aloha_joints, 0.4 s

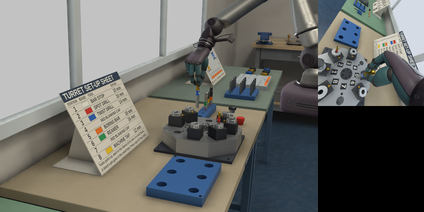R joints 21 28 44 107 23 36 -80, 454 214 250, -1 -1 -100, 17 99 -1, 5, tips 15 35 124, 24 53 125, 6 57 125, -10 43 56, -22 42 51. Torso joints 740. Base. Camera -185 1636 590, 48 -83 -27, -86 -50 2
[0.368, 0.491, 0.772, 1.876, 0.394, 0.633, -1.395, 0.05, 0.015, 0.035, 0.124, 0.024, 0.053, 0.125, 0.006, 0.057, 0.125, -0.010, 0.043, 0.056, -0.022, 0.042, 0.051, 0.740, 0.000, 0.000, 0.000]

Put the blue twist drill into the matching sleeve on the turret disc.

[0.053, 0.449, 0.737, 1.872, 0.350, 0.501, -1.106, 0.00, 0.015, 0.044, 0.122, 0.023, 0.049, 0.124, 0.006, 0.053, 0.124, -0.010, 0.043, 0.056, -0.021, 0.041, 0.051, 0.740, 0.000, 0.000, 0.000]
